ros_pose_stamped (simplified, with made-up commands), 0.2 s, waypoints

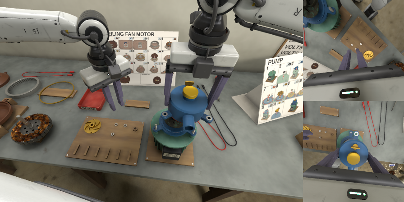R 428 -11 263, 0 0 -100, 15 -99 0, 108. L 425 227 185, 1 0 -100, -84 55 -1, 23. Base. Head 15 48. Camera 147 21 560, 65 17 -74, 26 -97 0
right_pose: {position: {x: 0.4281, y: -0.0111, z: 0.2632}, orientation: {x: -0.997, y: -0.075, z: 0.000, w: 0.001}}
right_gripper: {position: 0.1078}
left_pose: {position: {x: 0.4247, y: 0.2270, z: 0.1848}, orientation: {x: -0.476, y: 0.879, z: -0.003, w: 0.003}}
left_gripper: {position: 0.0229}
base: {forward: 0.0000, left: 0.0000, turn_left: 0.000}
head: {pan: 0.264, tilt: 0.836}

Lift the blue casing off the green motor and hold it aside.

right_pose: {position: {x: 0.4316, y: -0.0547, z: 0.2662}, orientation: {x: -0.997, y: -0.074, z: 0.002, w: 0.002}}
right_gripper: {position: 0.0976}
left_pose: {position: {x: 0.4133, y: 0.2198, z: 0.2118}, orientation: {x: -0.365, y: 0.931, z: -0.003, w: -0.001}}
head: {pan: 0.266, tilt: 0.835}
